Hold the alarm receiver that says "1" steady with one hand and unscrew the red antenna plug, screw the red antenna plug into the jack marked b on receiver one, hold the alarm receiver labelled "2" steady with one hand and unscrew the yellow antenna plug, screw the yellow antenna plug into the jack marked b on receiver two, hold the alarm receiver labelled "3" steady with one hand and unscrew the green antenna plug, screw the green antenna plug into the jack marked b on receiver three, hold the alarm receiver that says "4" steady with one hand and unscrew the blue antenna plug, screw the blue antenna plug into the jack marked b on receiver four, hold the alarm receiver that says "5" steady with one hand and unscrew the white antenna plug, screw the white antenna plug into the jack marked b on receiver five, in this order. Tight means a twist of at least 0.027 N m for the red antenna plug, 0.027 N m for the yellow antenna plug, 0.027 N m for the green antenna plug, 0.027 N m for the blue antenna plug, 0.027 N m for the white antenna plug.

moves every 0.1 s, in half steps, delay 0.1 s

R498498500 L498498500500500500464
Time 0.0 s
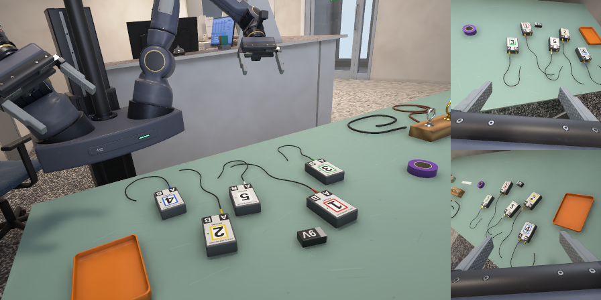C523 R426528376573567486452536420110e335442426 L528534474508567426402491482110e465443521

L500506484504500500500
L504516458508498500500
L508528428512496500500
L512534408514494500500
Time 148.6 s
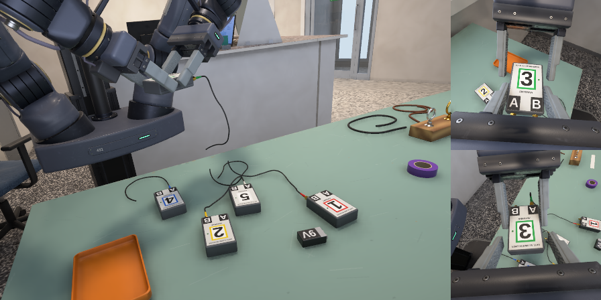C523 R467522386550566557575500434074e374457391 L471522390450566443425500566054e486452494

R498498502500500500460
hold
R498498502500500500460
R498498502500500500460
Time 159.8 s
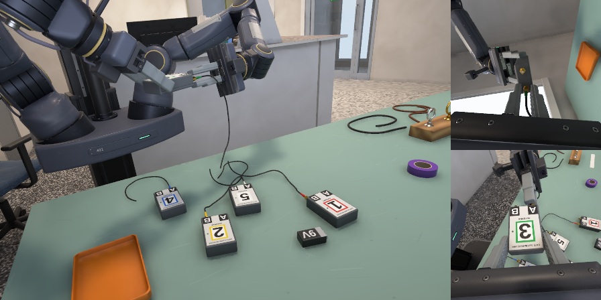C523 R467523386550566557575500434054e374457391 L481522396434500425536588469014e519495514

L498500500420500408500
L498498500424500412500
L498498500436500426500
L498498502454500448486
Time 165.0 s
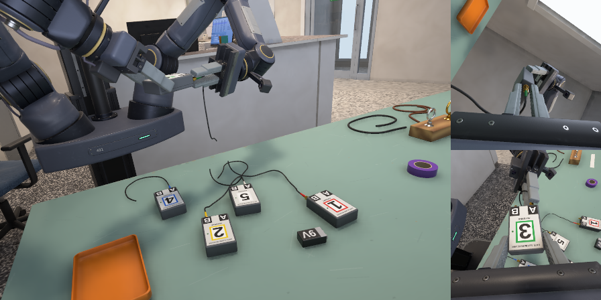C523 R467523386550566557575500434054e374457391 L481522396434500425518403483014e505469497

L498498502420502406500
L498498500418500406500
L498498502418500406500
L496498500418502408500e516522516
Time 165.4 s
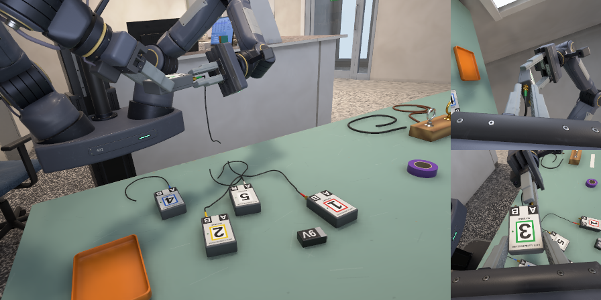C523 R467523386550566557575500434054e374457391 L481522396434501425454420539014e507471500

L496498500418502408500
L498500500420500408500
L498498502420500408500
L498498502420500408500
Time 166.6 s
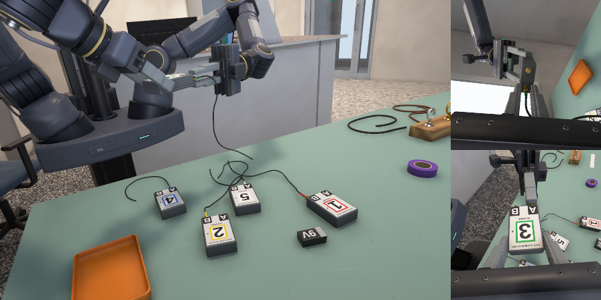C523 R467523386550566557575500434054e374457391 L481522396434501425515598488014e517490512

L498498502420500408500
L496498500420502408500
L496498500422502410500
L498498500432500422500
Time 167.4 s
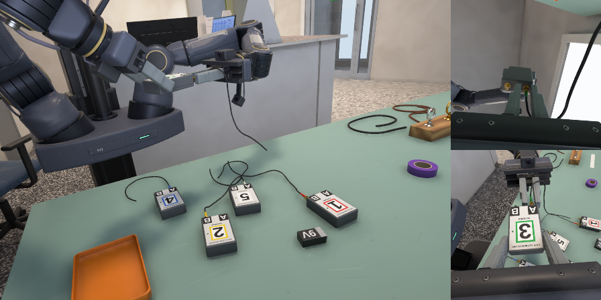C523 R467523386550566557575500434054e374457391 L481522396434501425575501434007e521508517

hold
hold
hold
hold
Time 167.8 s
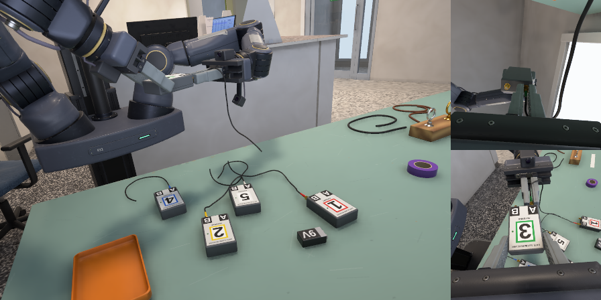C523 R467523386549566557575500434054e374457391 L481522396434501425575500434007e521508517

hold
L496498502532500538500
L496498502566500574500
L496498500580500590500
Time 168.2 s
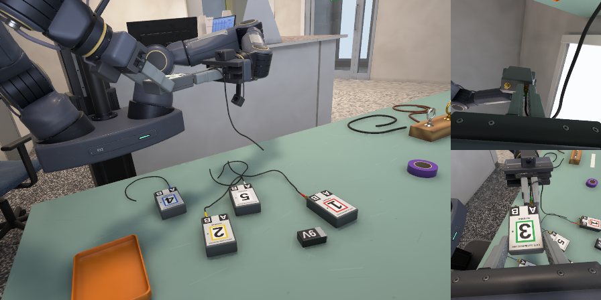C523 R467523386549566557575500434054e374457391 L481522396434500425573524436007e521503517

L496498500582500592500
L498498500582500594500
L498498502578500590500
L496498502580500590500
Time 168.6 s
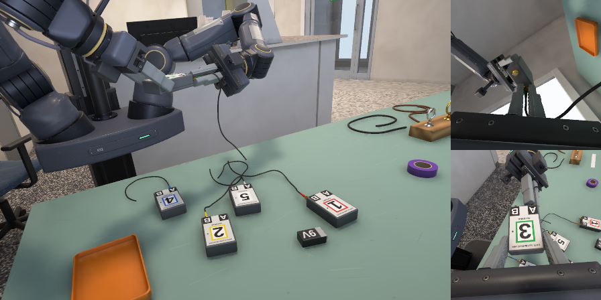C523 R467523386549566557575500434054e374457391 L481522396434500425532591473007e517491512

L496498500582500592500
L496498500580500590500
L496498500580500592500
L496498502582498592500
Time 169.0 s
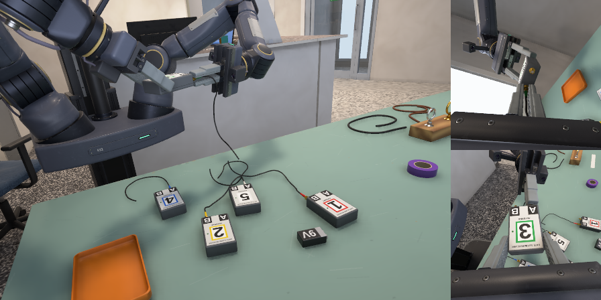C523 R467522386549566557575500434054e374457391 L481522396434501425467589530007e513481507

L496498502580498590500
L498498502580500592500
L498498500580500592500
L498498502580500592500
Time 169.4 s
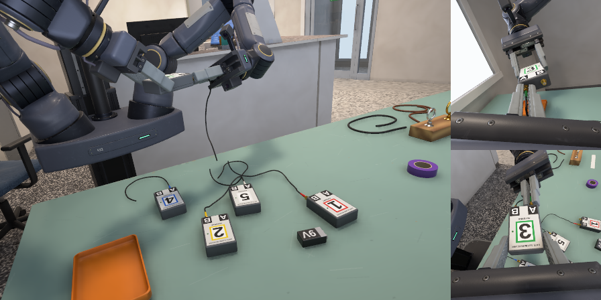C523 R467522386550566557575500434054e374457391 L481522396434501425427521565007e510475503

L498498502580498592500
L498498502582498592500
L498498502580500592500e492490486
L498498502582500594500
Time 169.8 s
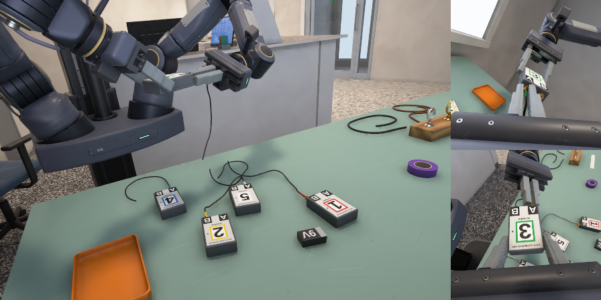C523 R467522386550565557575500434054e374457391 L481522396434501425441437551007e507471499

L498498502580500592500
L500498502580498590500
L500498502580498590500
L500500502570500580500
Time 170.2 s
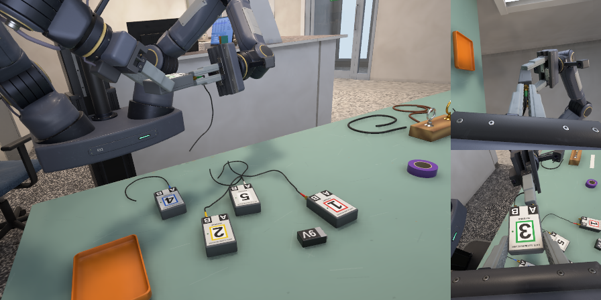C523 R467523386550566557575500434054e374457391 L481522396434501425500400499007e504468496

L500500502558500566500
L500498502534500538500
hold
hold
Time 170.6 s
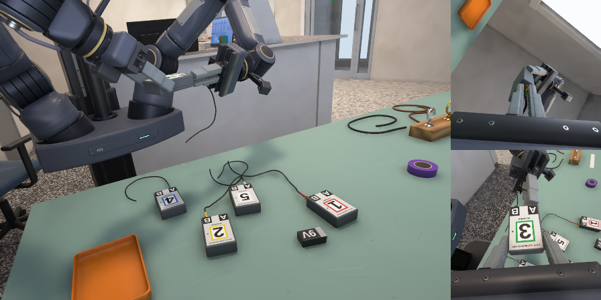C523 R467523386550566557575500434054e374457391 L481522396434501425537414466007e503467495

hold
L498500502500500500510
L498500502500500500507
hold
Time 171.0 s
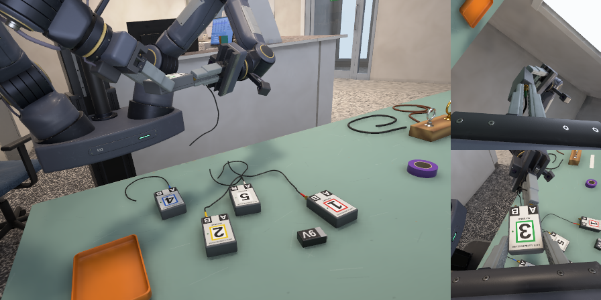C523 R467523386550566557575500434054e374457391 L481522396434501425538414466010e504467495

L498498502498500498500
L498498502
L498498502480500476500
L498498502448500440500
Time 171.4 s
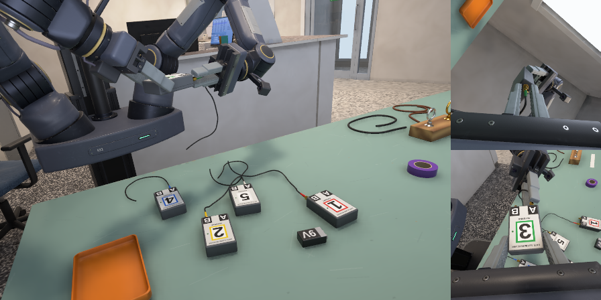C523 R467523386550566557575500434054e374457391 L481522397434501425536412468014e504467495

L498498500426500416500e514516514
L498500500420502410500
L498500502420502408500
L496498502420500408500
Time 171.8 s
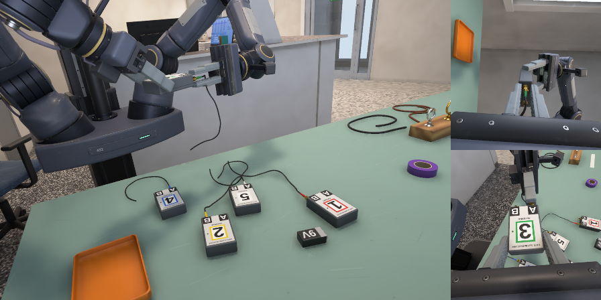C523 R467523386550566557575500434054e374457391 L482522396433501425479404518014e506470498

L496498502418500408500
L498498500418500406500
L498498500418500406500
L498498502420500408500e516524518
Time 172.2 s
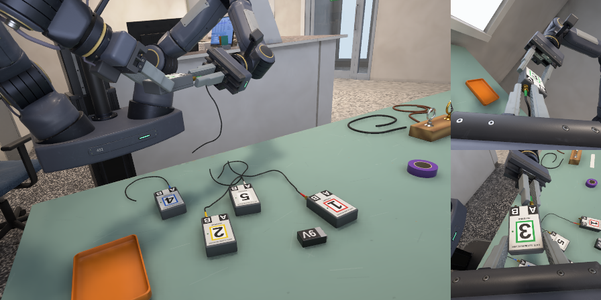C523 R467523386550566557575500434054e374457391 L481522396434501425430463561014e508473501

L498498502420502408500
L498498502420502406500
L498498500420502408500
L496500500418502408500
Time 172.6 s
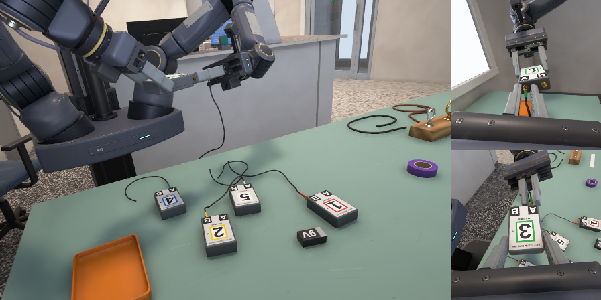C523 R467523386550566557575500434054e374457391 L481522397434501425435549558014e511478505

L498500500420500408500e520538522
L498498502418500406500
L498498502418500406500
L496498500418502408500
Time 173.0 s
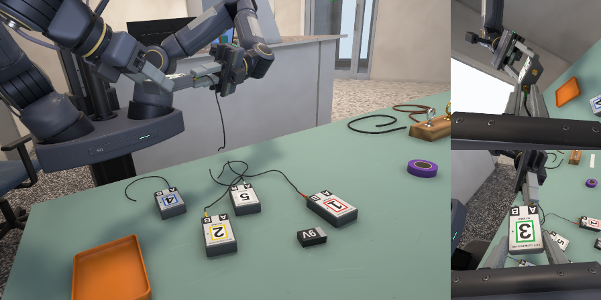C523 R467523386550566557575500434054e374457391 L481522396434501425489599511014e515486510

L496498500420502408500
L498498502420500406500
L498498502420500406500
L496498502418502406500
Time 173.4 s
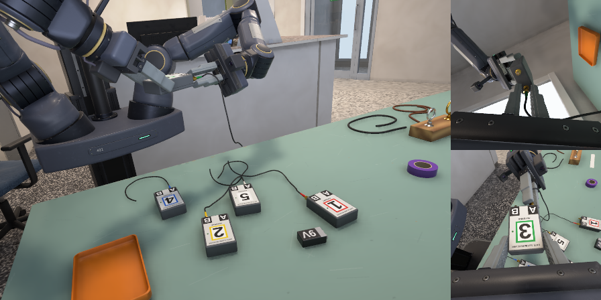C523 R467523386550566557575500434054e374457391 L481522396434501425551574456014e519496515

L498498500426502416500
L498498500438500428486
L498498500456500450500
L498500502480500478500
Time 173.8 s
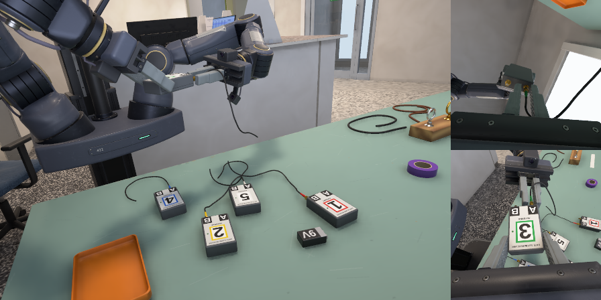C523 R467523386550566557575500434054e374457391 L481522396434501425575507434014e521506517

hold
hold
L496498500
hold
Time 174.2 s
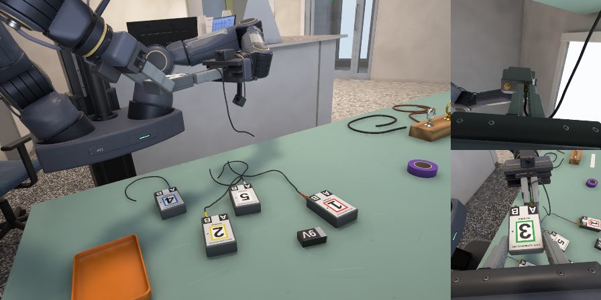C523 R467523386549566557575500434054e374457391 L481522396434501425575500434007e521506517

hold
hold
L498498502534500538500
L496498502566500576500
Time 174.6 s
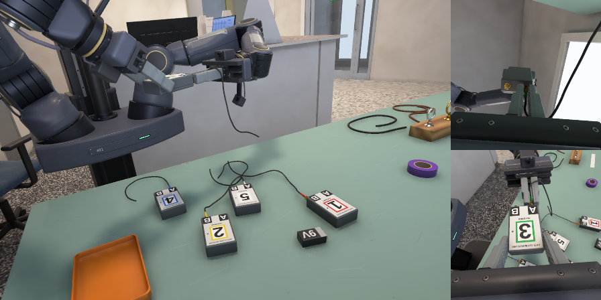C523 R467523386549566557575500434054e374457391 L481522396434500425575504434007e521504517

L496498502578500590500
L496500500582500592500
L498498500582500592500
L496498502580500592500
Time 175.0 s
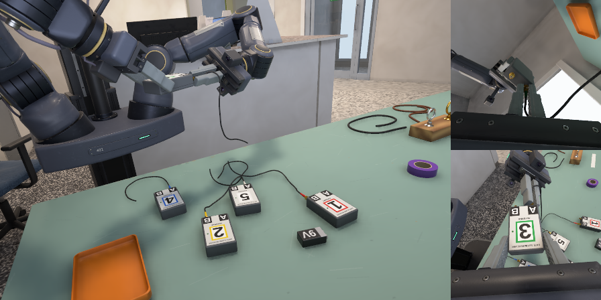C523 R467523386549566557575500434054e374457391 L481522396434501425546579460007e518492513

L496498502580500590500
L496498502580500592500
L496498500582500594500
L498498500580500592500
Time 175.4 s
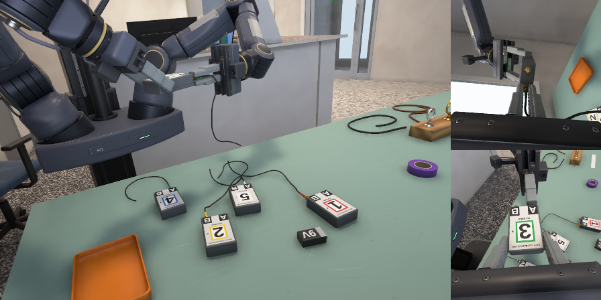C523 R467523386549566557575500434054e374457391 L481522396434501425482597517007e514482508

L498498502578500590500
L498498502578500590500
L496498502580500592500
L498498502582500592500
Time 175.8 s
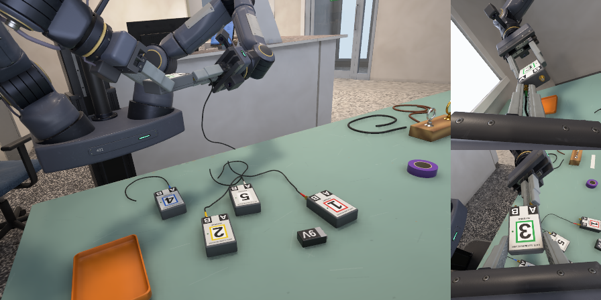C523 R467522386550566557575500434054e374457391 L481522396434500425432542560007e510476504

L498498502580500590500
L498498502582500594500
L498498502582498592500e492488486
L498498502580498592500
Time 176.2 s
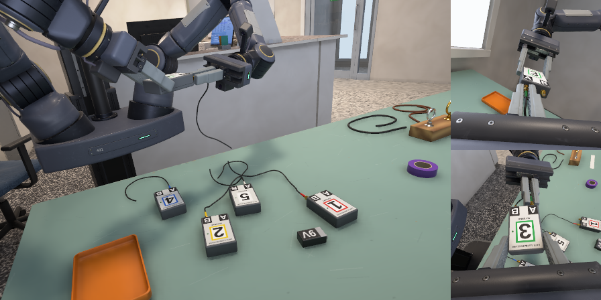C523 R467522386550565557575500434054e374457391 L481522396434501425433455559007e507472500

L500498504580500590500
L500500502582500592500
L500498502580498592500
L498498502578498590500
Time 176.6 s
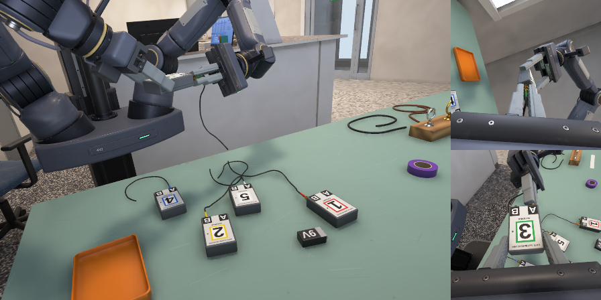C523 R467523386550566557575500434054e374457391 L481522397434501425484402513007e505469497

L498498502570500580500
L498498502558500564500
L500498502534500538500
L498500502512500514500
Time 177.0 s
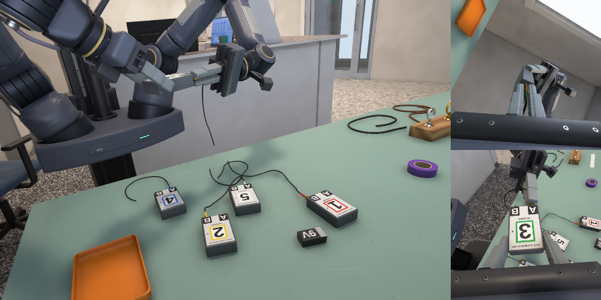C523 R467523386550566557575500434054e374457391 L482522397434501425535412468007e503467495

L498500502
hold
hold
L500498502
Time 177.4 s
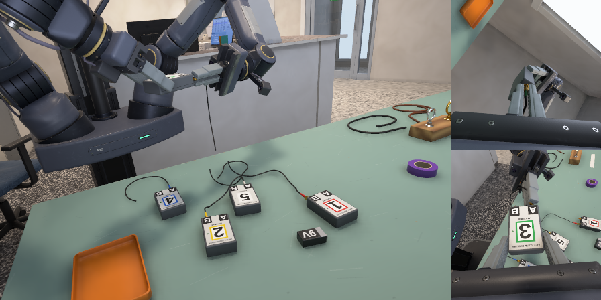C523 R467523386550566557575500434054e374457391 L482522397434501425537414466007e503467495

L502498506
L498498510
L492498516
L484498520
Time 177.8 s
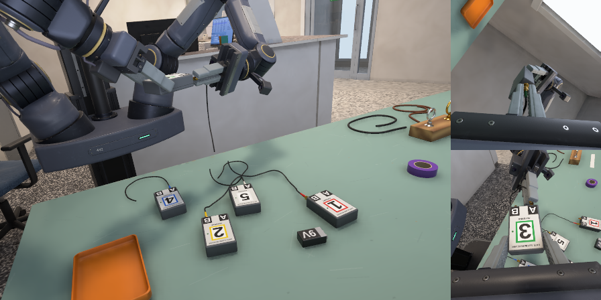C523 R467523386550566557575500434054e374457391 L482522398434501425537413466007e503466496

L476498524
L474498522500500500500
L478498516
L482498506
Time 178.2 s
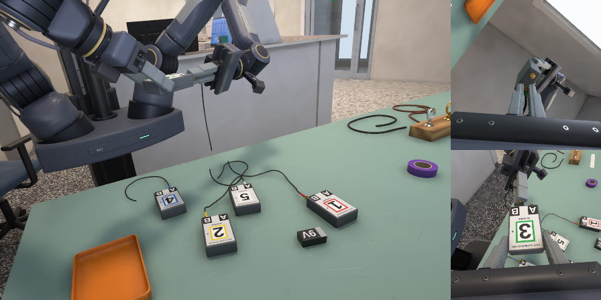C523 R467523386550566557575500434054e374457391 L478522403434501425537414466007e501464499

L488498500
L494498498
hold
L498500500
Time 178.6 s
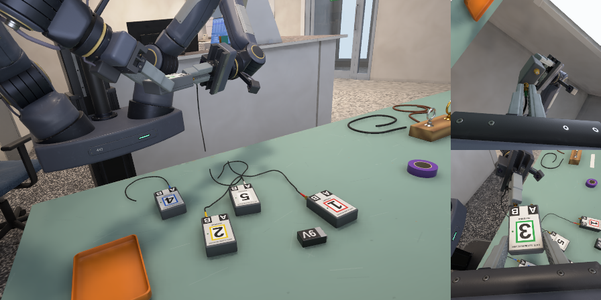C523 R467523386550566557575500434054e374457391 L476522403434501425537414466007e501464499

hold
hold
L498498500
L496498498
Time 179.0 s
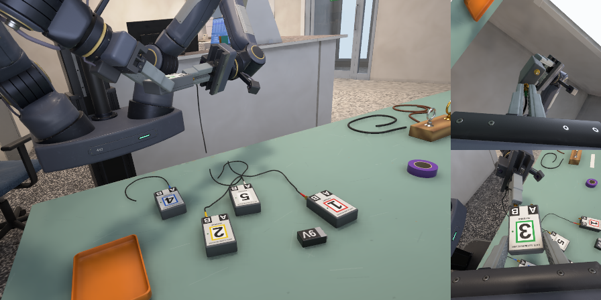C523 R467523386550566557575500434054e374457391 L476522403434501425537414466007e501464498

L494498498
L494498498
L494498496
L494500496
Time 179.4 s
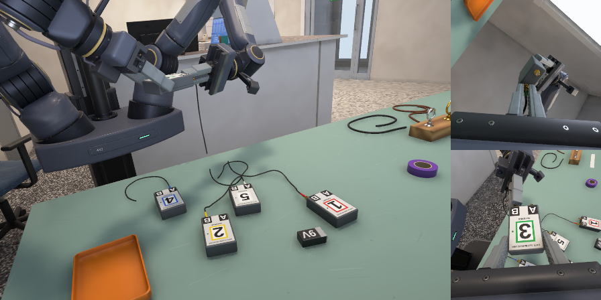C523 R467523386550566557575500434054e374457391 L475522402434501425537414466007e501464498

L494500498
hold
L496498500
hold
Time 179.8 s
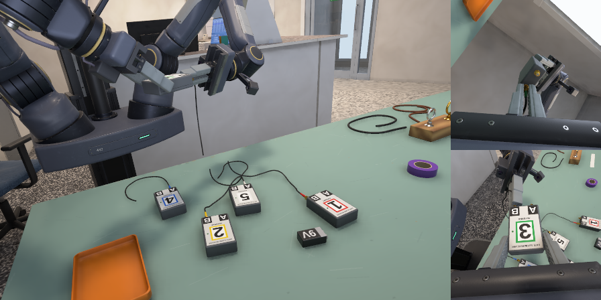C523 R467523386550566556575500434054e374457391 L475522401434501425537414466007e501464498

hold
L496498500468500462500
L496498500434500424500e510512512
L496498500420502408500
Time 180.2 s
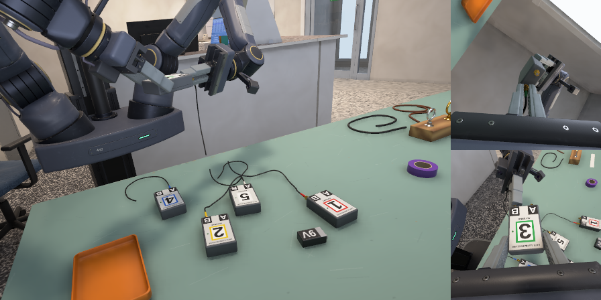C523 R467523386550566557575500434054e374457391 L475522401434501425521404480007e502465499

L496498500420502408500
L496498500418502406500
L496498500416500406500
L496498500418502406500
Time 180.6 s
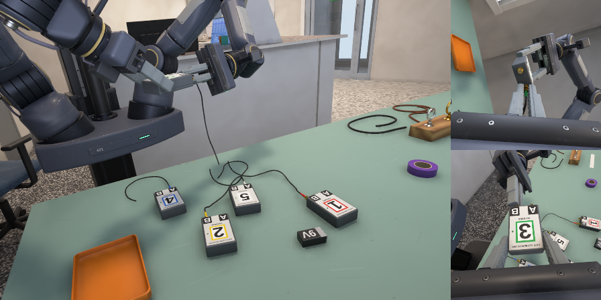C523 R467522386550566557575500434054e374457391 L475522401434501425457417537007e504467502

L496498500418502408500
L496498500418502408500e516520516
L496498500418502408500
L496498502418502406500
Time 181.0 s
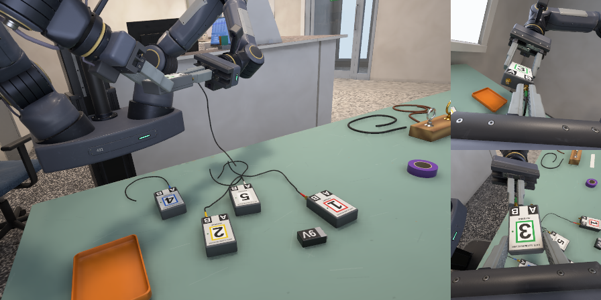C523 R467522386550566557575500434054e374457391 L475522401434501425425493566007e507471505

L496496502418502408500
L496498502420502408500
L498498500420502408500
L498498500420502408500e520534522
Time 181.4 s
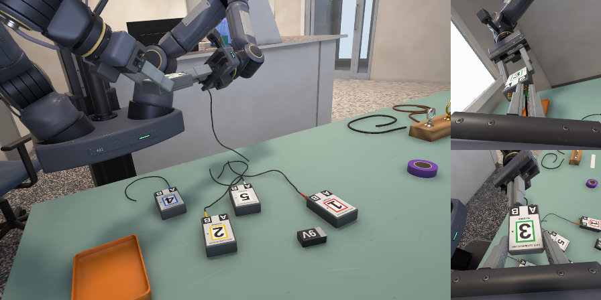C523 R467522386549566557575500434054e374457391 L475522401434501425450573545007e509475508

L498498502418502408500
L498498502418502408500
L498498502418502408500
L498498502418500406500
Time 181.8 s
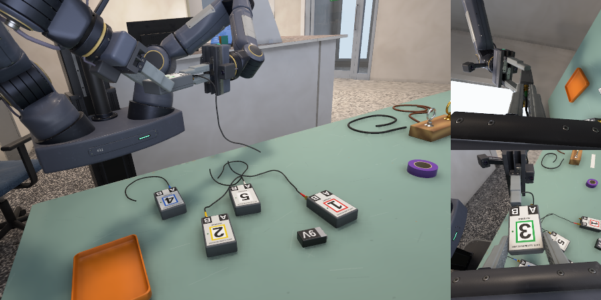C523 R467522386550566557575500434054e374457391 L475522401434501425512599491007e513482514

L498498502420500408500
L498498502418502406500
L498498502420502408500
L498498502428500420500
